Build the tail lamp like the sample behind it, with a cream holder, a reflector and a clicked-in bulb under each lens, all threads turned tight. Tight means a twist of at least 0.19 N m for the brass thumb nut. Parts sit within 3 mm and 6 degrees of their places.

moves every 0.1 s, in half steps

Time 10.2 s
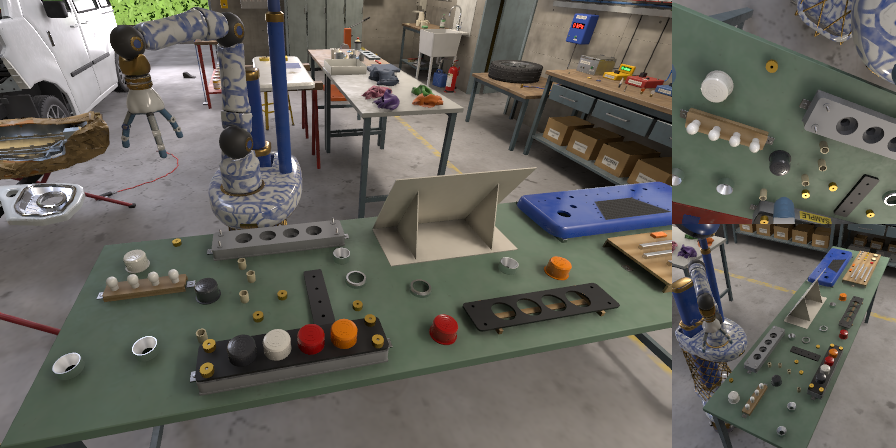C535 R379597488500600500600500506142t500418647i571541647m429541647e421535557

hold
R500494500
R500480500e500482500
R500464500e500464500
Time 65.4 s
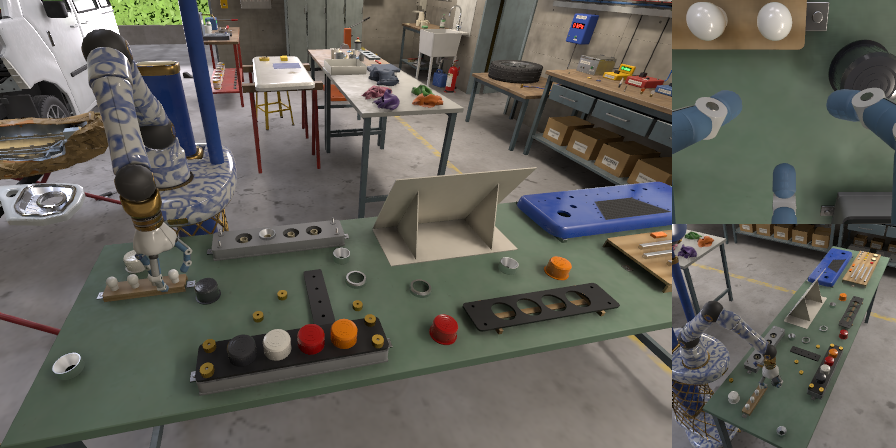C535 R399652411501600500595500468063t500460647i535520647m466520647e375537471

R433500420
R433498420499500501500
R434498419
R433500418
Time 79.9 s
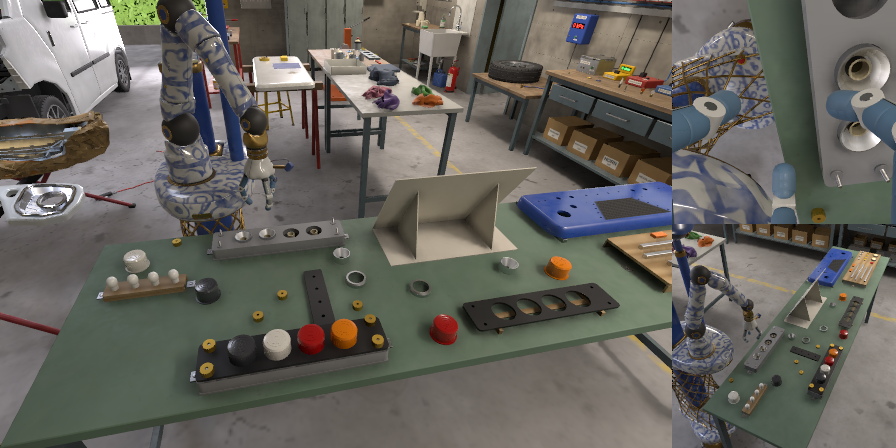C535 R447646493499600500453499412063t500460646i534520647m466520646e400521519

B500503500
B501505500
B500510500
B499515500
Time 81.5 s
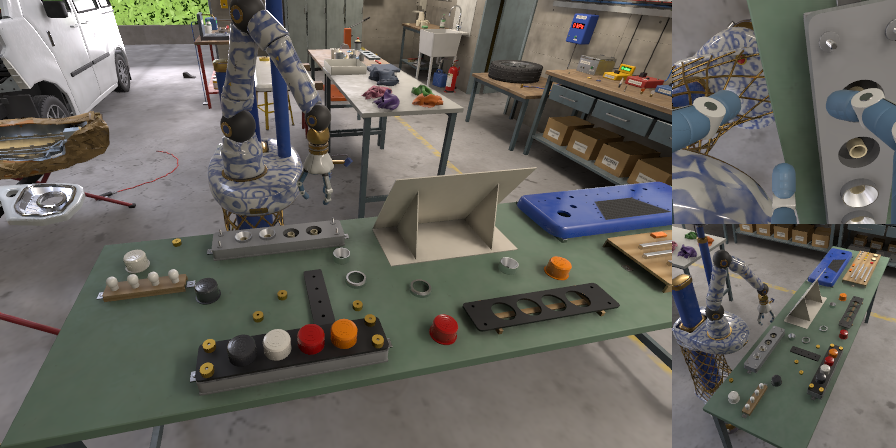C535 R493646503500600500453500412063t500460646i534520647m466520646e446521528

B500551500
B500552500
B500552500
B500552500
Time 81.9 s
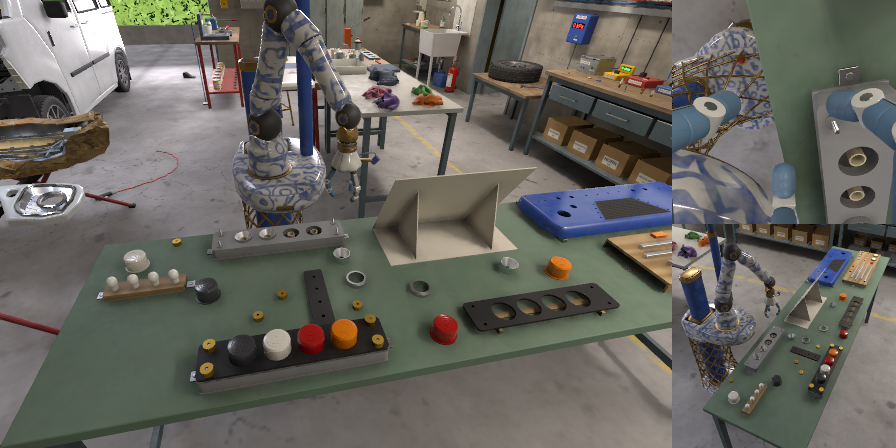C535 R514646507500600500453500412063t500460646i534520647m466520646e468521533

B500552500
B500551500
B500549500
B500548500
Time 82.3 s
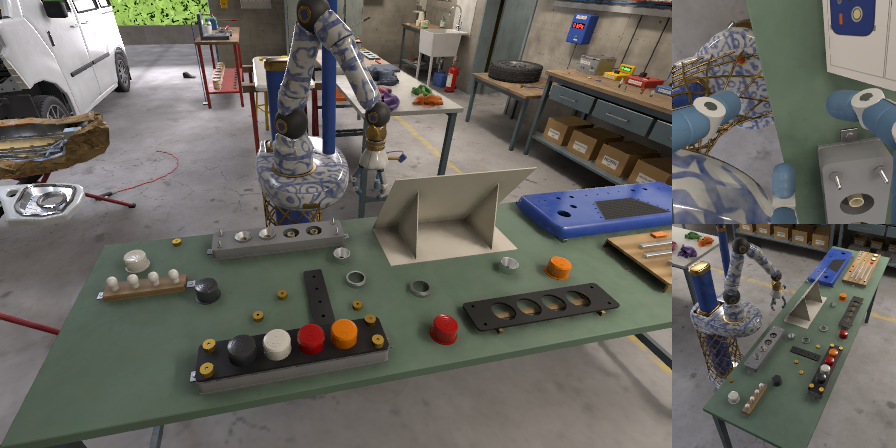C535 R535646511500600500453500412063t500460646i534520647m466520646e489521537

B500546500
B500544500
B500541500
B500538500
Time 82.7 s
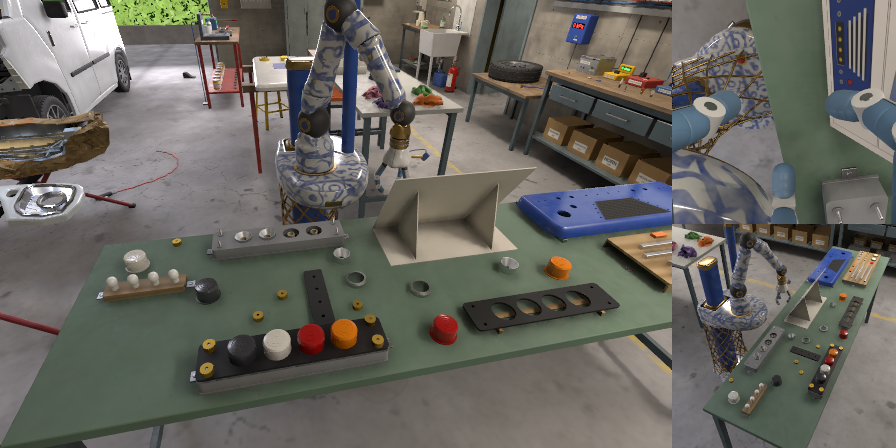C535 R554646515500600500453500412063t500460646i534520647m466520646e507521541

B500535500
B500532500
B500528500
B500524500
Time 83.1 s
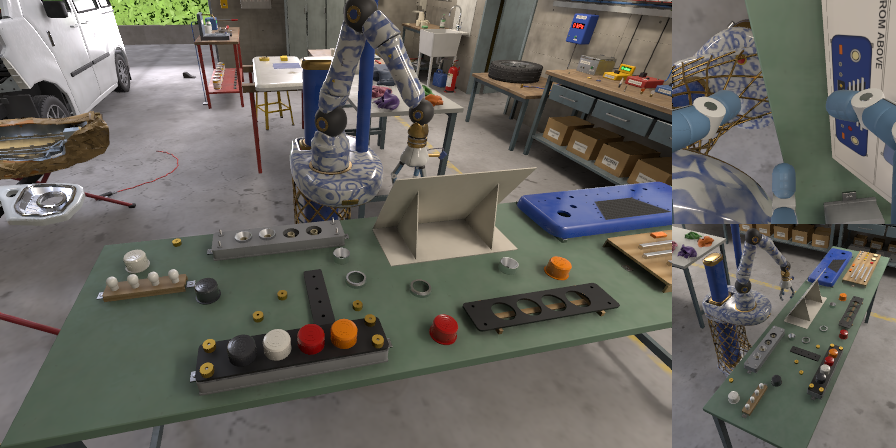C535 R567646518499600500453500412063t500460646i534520647m466520646e521521543

B500520500
B500516500
B500512500
B501508500
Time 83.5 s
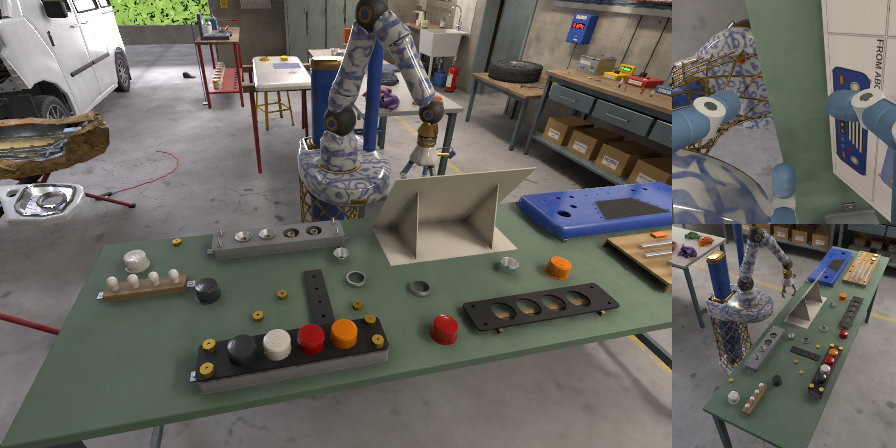C535 R574646519499600500453500412063t500460646i534520647m466520646e528521545

hold
B501506500
B503515500
B506527500
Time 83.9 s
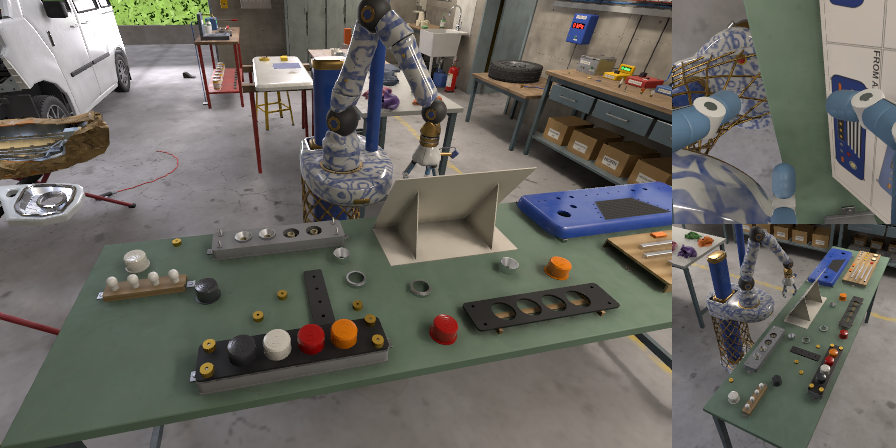C535 R577645519500600500452500412063t500460646i534520647m466520646e531521545

B509537500
B511544500
B512548500
B512550500
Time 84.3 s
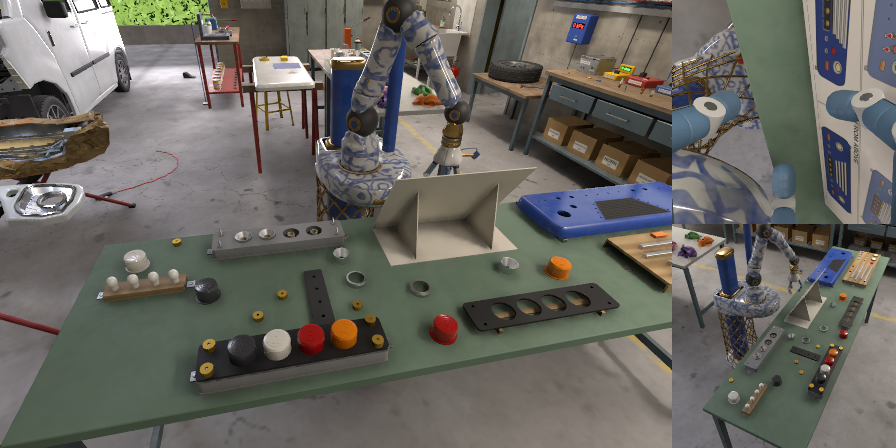C535 R596646519500600500453500412063t500460646i534520647m466520646e550521544

B512547500
B510541500
B508533500
B505523500
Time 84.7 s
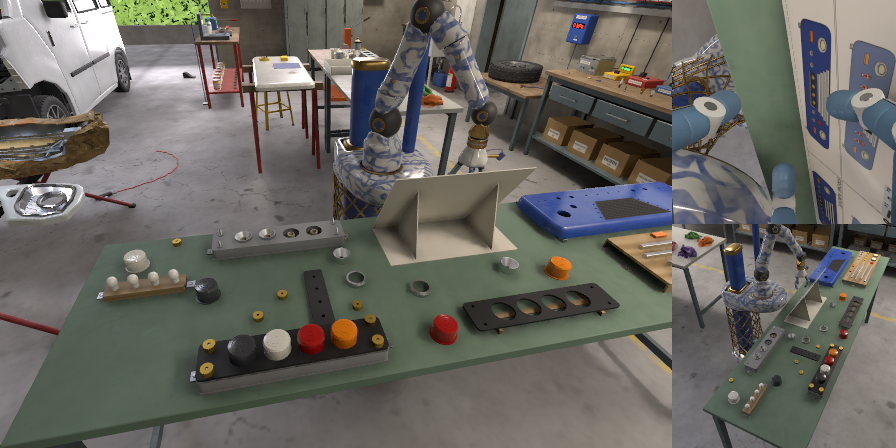C535 R615646518499600500453500412063t500460646i534520647m466520646e568521543

B503511500
hold
hold
hold
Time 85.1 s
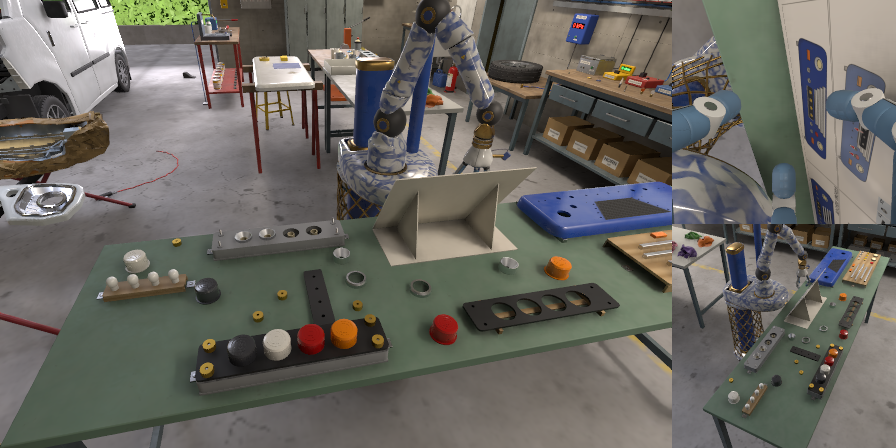C535 R617646518500600500452500412063t500460646i534520647m466520646e571521543

hold
hold
hold
R503484503
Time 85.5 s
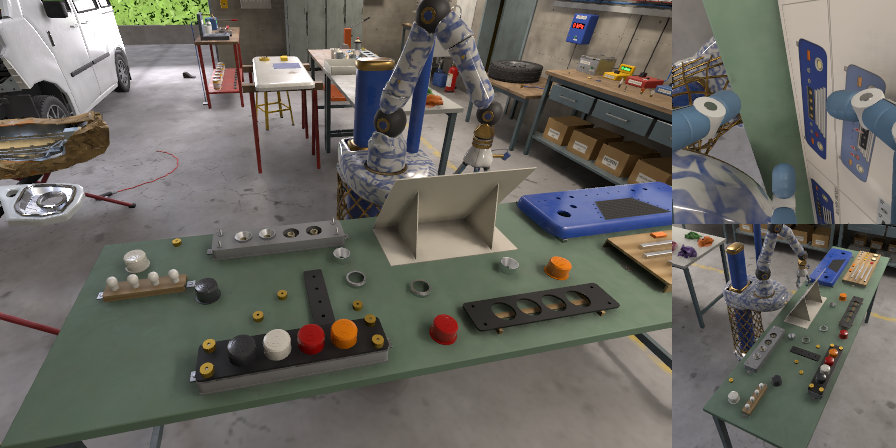C535 R617646518500600500452500412063t500460646i534520647m466520646e571521543

R513468507
R539468523
R569478539
R587490549
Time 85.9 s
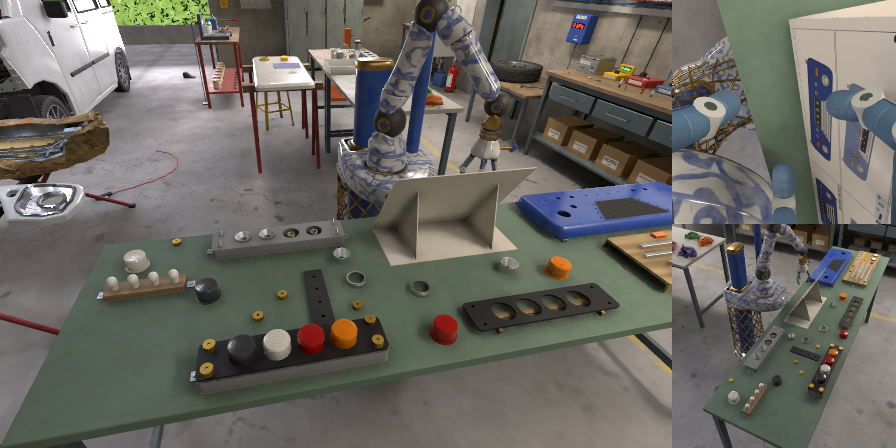C535 R625640522499600500452499412063t500460646i534520647m466520646e571521545

R593498554
R594500556
R599500552
R602500535
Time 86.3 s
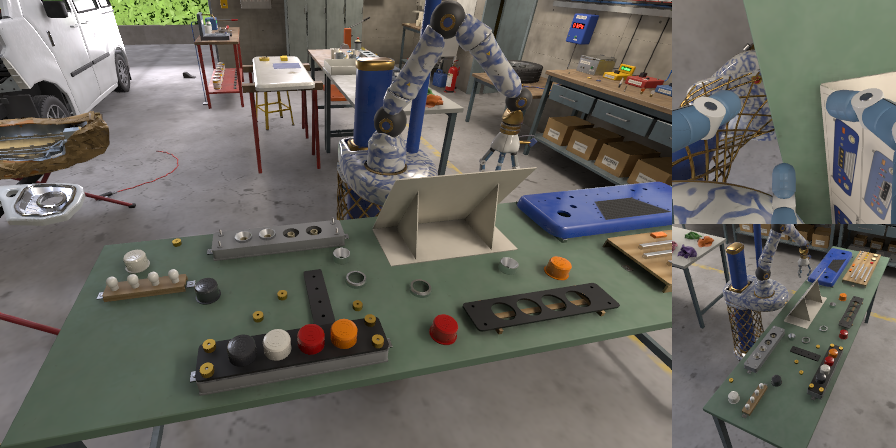C535 R646640533499600500453499412063t500460646i534520647m466520646e584525544

R603500513
R592500474
R577500435
R556500408
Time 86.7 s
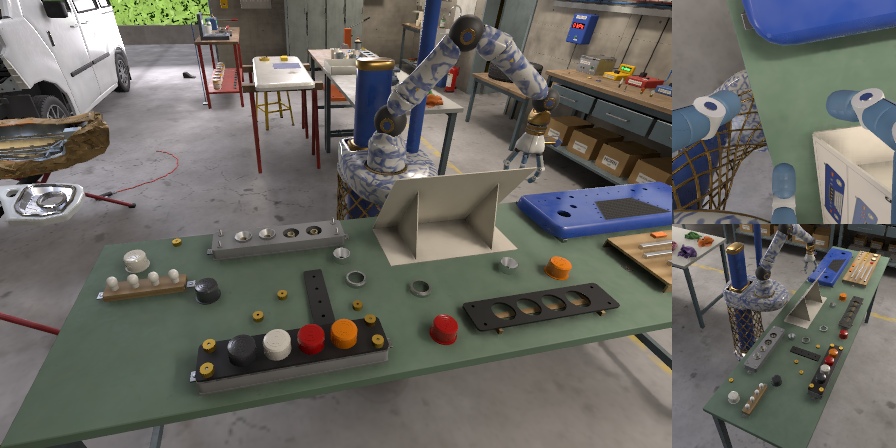C535 R665640529499600500452499412063t500460646i534520647m466520646e598534541

R538500396
R526500390
R522500388
R522500391
